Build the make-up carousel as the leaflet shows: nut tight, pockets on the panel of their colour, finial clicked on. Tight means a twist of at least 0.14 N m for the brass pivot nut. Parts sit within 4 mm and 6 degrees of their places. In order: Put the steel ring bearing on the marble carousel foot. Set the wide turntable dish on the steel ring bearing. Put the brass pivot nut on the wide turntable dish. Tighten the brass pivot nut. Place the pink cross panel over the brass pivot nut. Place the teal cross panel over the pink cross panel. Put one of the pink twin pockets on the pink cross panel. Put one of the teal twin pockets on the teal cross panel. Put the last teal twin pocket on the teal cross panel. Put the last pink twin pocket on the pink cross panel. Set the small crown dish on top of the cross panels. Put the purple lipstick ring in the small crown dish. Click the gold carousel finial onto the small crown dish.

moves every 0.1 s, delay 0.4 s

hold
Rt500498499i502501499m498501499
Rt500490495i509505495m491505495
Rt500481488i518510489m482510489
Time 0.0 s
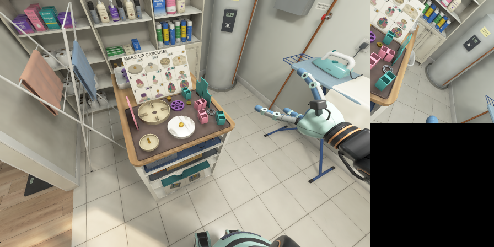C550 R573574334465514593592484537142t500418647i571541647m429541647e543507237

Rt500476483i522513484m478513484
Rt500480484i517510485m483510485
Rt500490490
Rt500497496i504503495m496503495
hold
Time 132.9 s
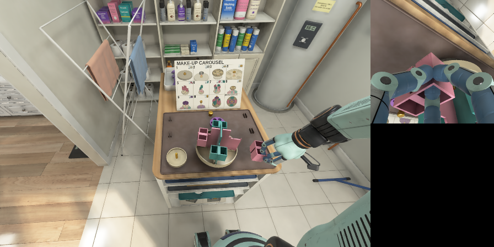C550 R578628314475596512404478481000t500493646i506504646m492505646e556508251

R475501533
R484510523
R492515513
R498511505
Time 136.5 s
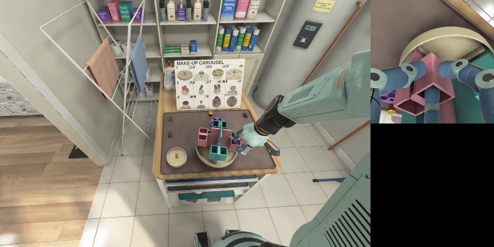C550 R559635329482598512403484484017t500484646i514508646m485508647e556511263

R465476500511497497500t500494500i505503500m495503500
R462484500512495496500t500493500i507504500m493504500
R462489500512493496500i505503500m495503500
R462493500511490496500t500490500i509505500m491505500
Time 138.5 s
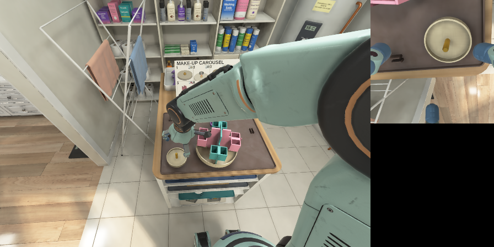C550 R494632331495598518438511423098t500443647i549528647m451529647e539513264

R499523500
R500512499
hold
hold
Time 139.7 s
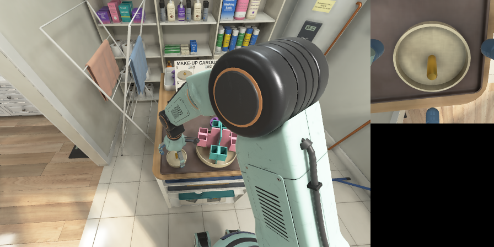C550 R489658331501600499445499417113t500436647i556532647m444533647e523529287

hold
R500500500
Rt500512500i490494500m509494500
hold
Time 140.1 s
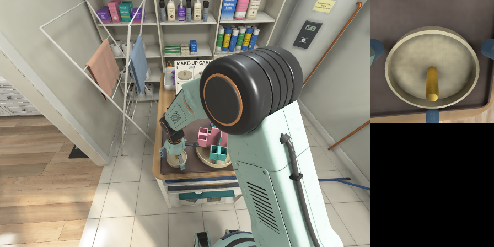C550 R489664331501600499445499417113t500436647i556532647m444533647e521532290

Rt500511500i490494500m509494500
Rt500494500i500500499m503498500
Rt500499500i492495500m506496500
Rt500508500i483490499m515492499
Rt500516499i476487497m522488497
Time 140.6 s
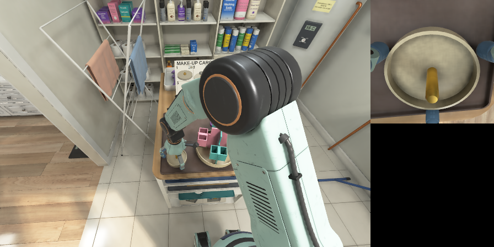C550 R489664331501600499445499417097t500444647i550529647m451528647e521532290

Ri478488497
hold
hold
R500488500
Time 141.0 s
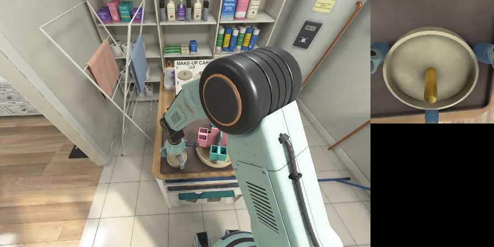C550 R489664331501600499445499417093t500443647i547527647m454526647e521532290

R501474500500500501500
R505459499498500503500
R510450498494500506500
R516443498489500512500
R522443498483500519500
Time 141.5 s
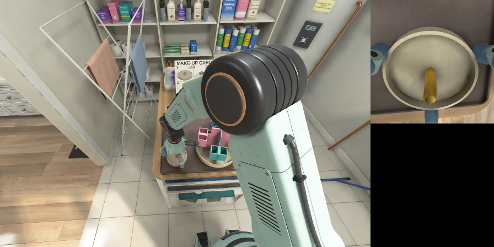C550 R489659331500600499445499416093t500443647i547527647m454526647e524529287

R527446497478500525500
R530451497475500529500
R532454497474500531500
R534457496474499530500
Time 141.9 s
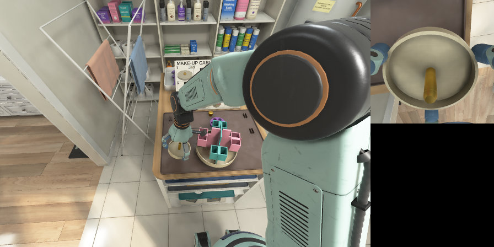C550 R495635330483597484447477419093t500443647i547527647m454526647e536520279

R539458494477499527500
R543459493481500523500
R542464491486500516500
R538472492491499509500
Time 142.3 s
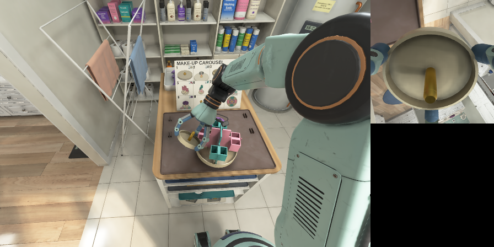C550 R508614327446569452467430437093t500443647i547526647m454526647e549522285

R531483493495499504500
R523492495497500502500
R513497497
R504499499
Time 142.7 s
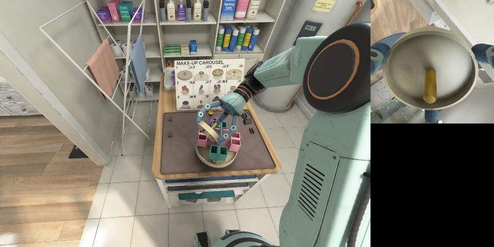C550 R525597324432543441486413453093t500443647i547526647m454526647e558524288

R500500500500499500500
hold
R500500502
R502503508501501496500
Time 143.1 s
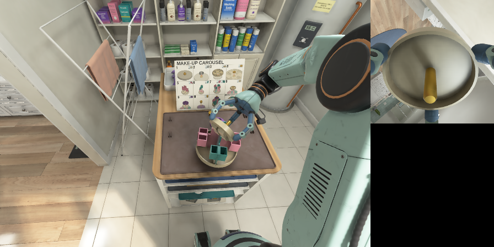C550 R531595322431540440488412455093t500443647i547526647m454526647e560524287

R505506515502502491500
R505508517504505481500
R504509515507509473500
R502507512509511470500
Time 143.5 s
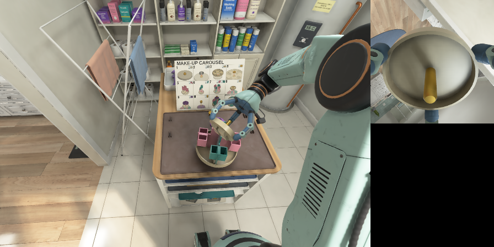C550 R532596324432542440486412454093t500443647i547526647m454526647e560524288

R501506509510512470500
R501506509512514470500
R501506508513515472500
R501506508514515473500
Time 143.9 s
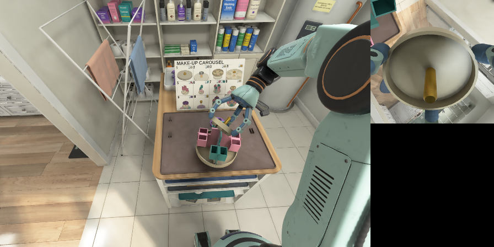C550 R534600331446569452451428451093t500443647i547526647m454526647e557520282

R501508509514516474500
R502513512514515477500
R503516513514513481500
R502517510509508489500
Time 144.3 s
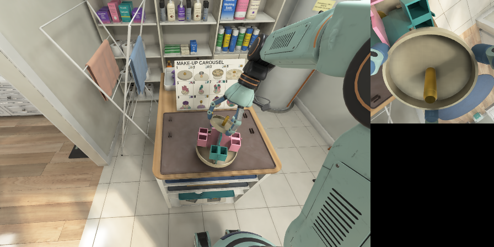C550 R535604335475594477417467455093t500443647i547526647m454526647e552513269

R501517506504504496500
R501511503501501499500
hold
hold
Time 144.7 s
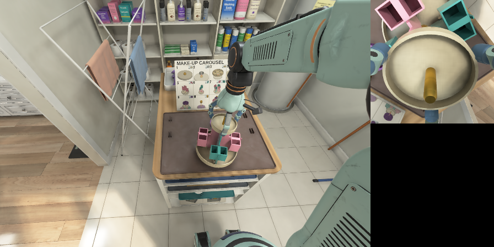C550 R537611341499600498405498469093t500443647i547526647m454526647e550512264

hold
hold
R501503501
R502506502499499500500
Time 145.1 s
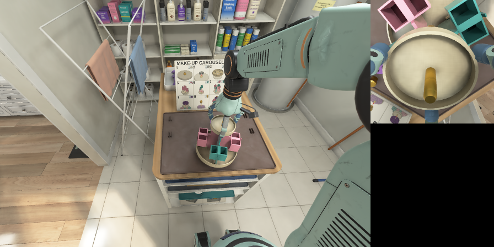C550 R537614341500600499405499470093t500443647i547526647m454526647e549512265

R502508501
R501509501
R500508500
R500508500
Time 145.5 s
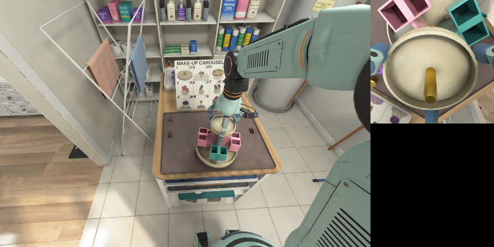C550 R538615342500600498405499469093t500443647i547526647m454526647e549513267

R500504500500503500500
R500501500500506500500
hold
hold
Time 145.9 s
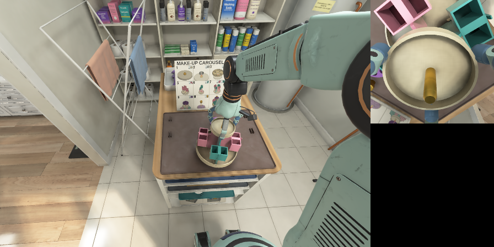C550 R538619342500600498405499469093t500443647i547527646m454526647e549513268

Rt500511500i484492499m515492499
Rt500504500i495497500m505497500
Rt500499500i501500500m499501500
Rt500497500i503501500m497502500
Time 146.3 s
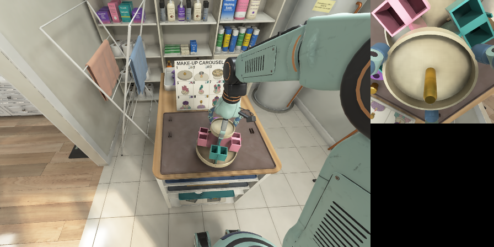C550 R538619342500600498404499474095t500442647i548527647m453526647e549513269

Rt500495500i504502500m496502500
Rt500492500i508505500m491505500
Rt500495500i506505500m493504500
Rt500498500i504503500
Rt500501500
Rm500501500
R500498500
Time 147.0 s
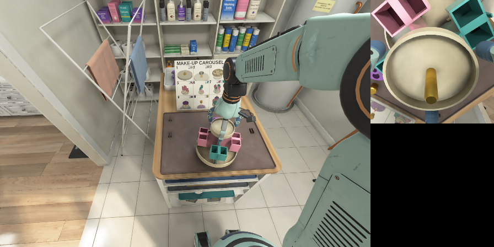C550 R538619342500600498404499474111t500435647i555531647m446531647e549513269

R500489500
R501479500
R506469502503501500500
R513464507506501501500t500503500i497499500m502498500
R521470514510500501500t500505500i494497500m505497500
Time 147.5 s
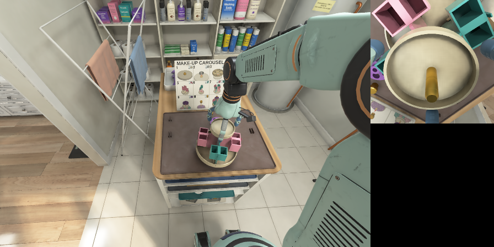C550 R538617342500600498404499474112t500436647i556532647m445532647e549513268

R526481522514500500500t500504500i496498500m503498500
R525493529517501500500t500503500i496498500m504498500
R521503533517501501500t500508500i496498500m508495500
R515512536513501501500t500509500i496498500m509495500
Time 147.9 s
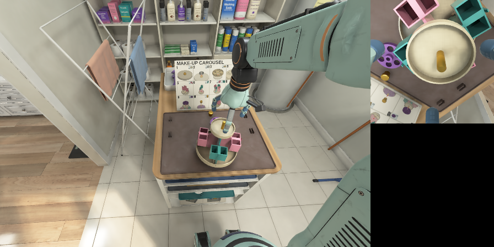C550 R543603346498600507403500474108t500438647i553531647m446531647e551510261

R511519537509502500500t500509500i491495500
R505525537505502500500t500506500i490494500m504498500
R500529535502502500500t500505500i490494500m508495500
R496532532499502500500t500505500i490494500m510494500
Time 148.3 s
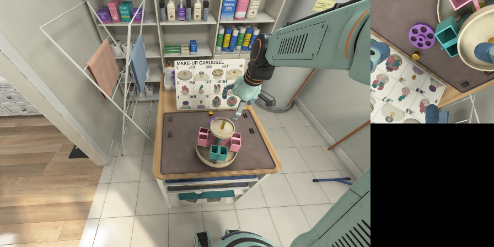C550 R552604360497596529403504476093t500446647i549528647m454527647e552511262

R494534529497502501500t500511500i492495500m510494500
R492537526492502500500t500512500i491494500m510494500
R491538523487502499500t500512500i492495500m509495500
R490540519485501499500t500508500i495497500m505497500
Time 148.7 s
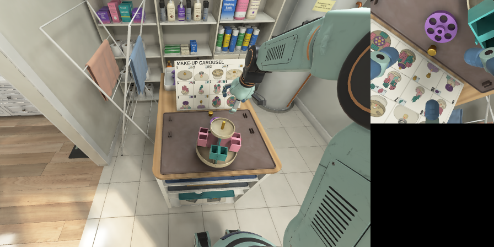C550 R553615376498595531402505479074t500453647i538522647m461522647e553518278

R490541515485501499500t500506500i495498500m505497500
R493540510487500499500t500503499i497498499m503498499
R495537506491500500500t500508498i490494497m511494497
R497530503496500500500t500504499i496498499m504498499
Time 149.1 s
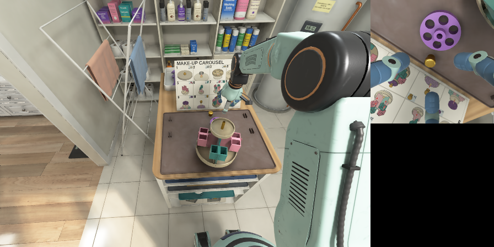C550 R549632385499599514402502481050t500467647i529516647m472516647e551532298

R499522501499500500500t500508498i491495497m510495497
R500511500t500497501i503502501m496503501
R500504500t500497501
hold
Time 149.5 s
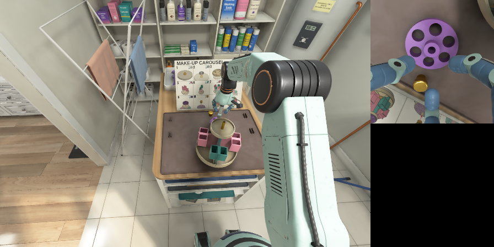C550 R547648388500600499402500481034t500474646i522512645m479512645e550547310

Ri503502501
R500501500
R501508499
R502515499
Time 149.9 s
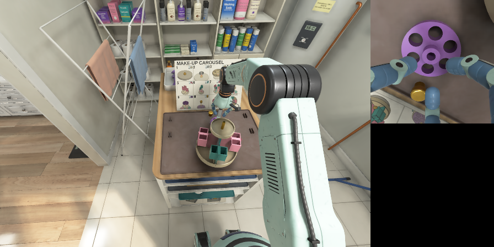C550 R547651388500600499402500481039t500472646i524514646m476514646e550548311

R501520500
R500521500
R500518500
R500513500
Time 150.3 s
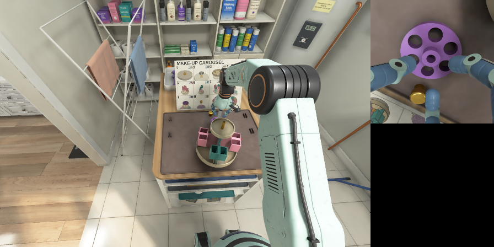C550 R547654388500600499402500481041t500472646i525515646m475515646e550549312

R500507500
hold
hold
Rt500505500i496497500m504497500
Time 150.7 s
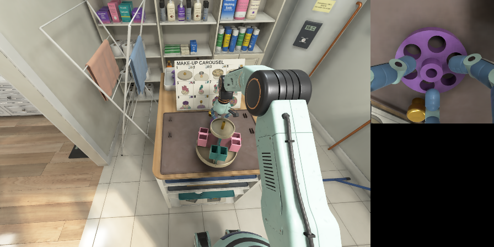C550 R547662388500600499402500481041t500472646i525515646m475515646e550553314

Rt500511500i491494500m509494500
Rt500512500i491494500m509494500
Rt500512500i490494500m510494500
Rt500500499i499500499m501500499
Rt500504497i494497496m506497496
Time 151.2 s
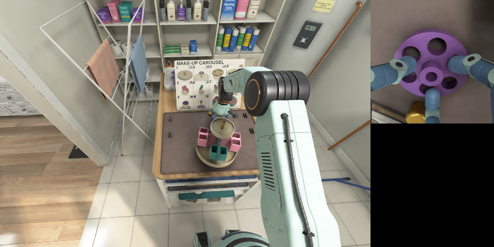C550 R547662388500600499402500481034t500476646i522513646m478513646e550553315

Rt500509494i488493492m512493492
Rt500512494i485491491m515491491
Ri486492492
Rt500510495m513493493
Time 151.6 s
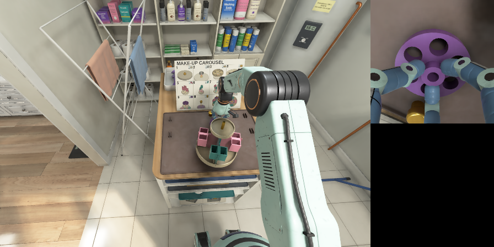C550 R547662388500600499402500481022t500482646i517510646m483510646e550553315

hold
hold
R500488500
R500476500501500500500
R500464498506500500500
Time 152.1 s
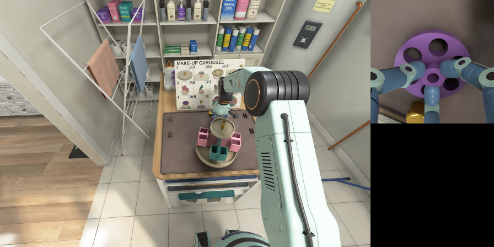C550 R547663388500600499402500481019t500483645i516509645m484508645e550553315

R499456495510501501500
R498452491514502501500t500512494i484491491m515492492
R499454489516502501500
R498452486515502502500
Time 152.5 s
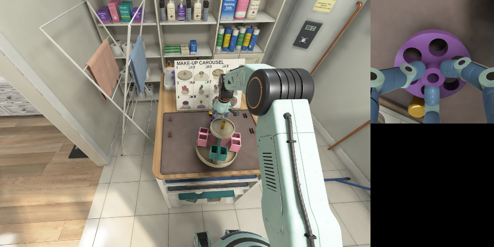C550 R547656388500600501402500481019t500483645i516509645m484509645e550547310

R497451483513503502500
R496453479507504502500
R495453476502505502500
R494457473499505501500
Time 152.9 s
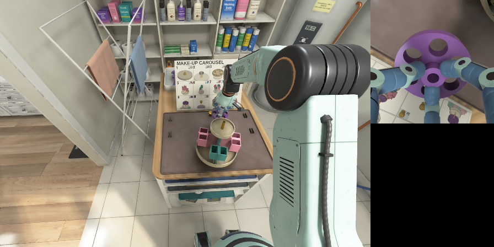C550 R547635384499597523401502484019t500483645i516509645m485509645e551527292

R494458469496505501500
R493464466491504501500
R492468464486504500500
R492475464482503499500
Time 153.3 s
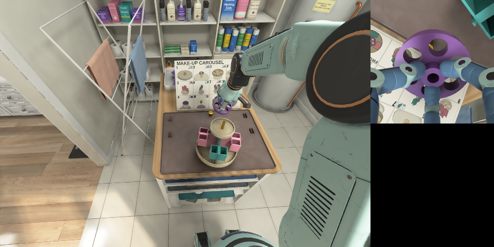C550 R545614375498594533400501491019t500483645i516509645m485509645e551516274

R491483463482502499500
R491495462484501499500
R493505464487501499500
R495513477492500499500
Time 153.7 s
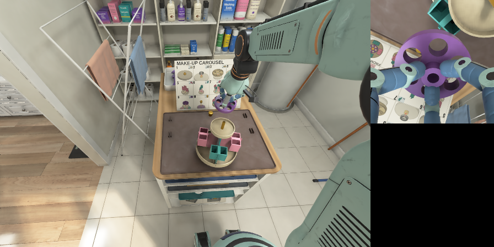C550 R542599359499598520400500497019t500483645i516509645m485509645e550512264

R497517490
R499513498498500500500
hold
hold
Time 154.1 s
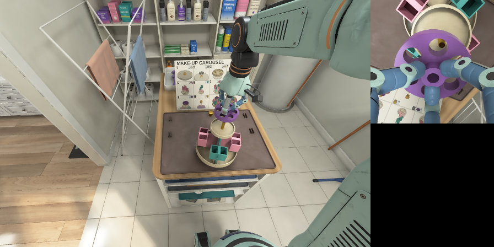C550 R539597345501600501400501499019t500483645i516509645m485509645e550511261

hold
R501501500
R502504500500501501500
R501506500
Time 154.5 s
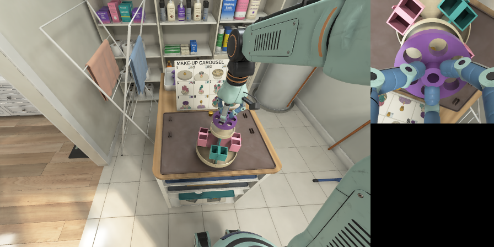C550 R538602342502600498400502499019t500483645i516509645m485509645e550511262

R500508500
R500512500i484490490
R500516500
R500519500
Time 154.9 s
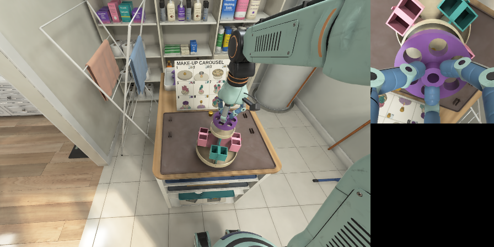C550 R539603342501600498400501500019t500483645i516509645m485509645e550511262

R500518500
R500513500
R500507500
R500503500
